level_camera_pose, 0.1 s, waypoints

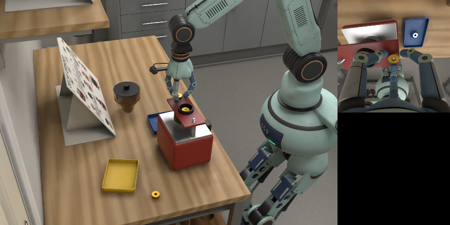R 51 785 1112, 0 100 0, 25 0 97, 34, tips 0 -25 147, 22 13 147, -22 13 146. Base. Camera 1002, 1 61 79, 100 -2 0
R513696528500600500525500597034t500500500i500500500m500500500 B500500500

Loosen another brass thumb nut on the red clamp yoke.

R513696528500600501582500557024t500505500i496497500m504498500
